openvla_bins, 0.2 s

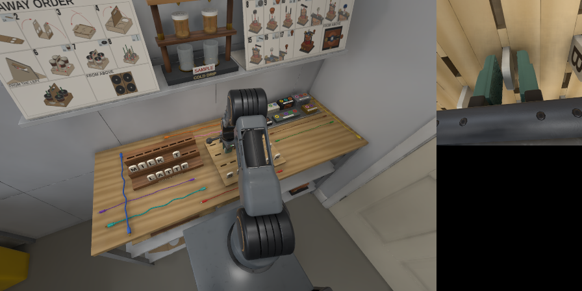R 50 18 957, 0 62 79, -40 -72 56, 21. Base. Camera 804, 0 -62 -79

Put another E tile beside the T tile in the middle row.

128 128 128 128 128 128 1 128 128 128
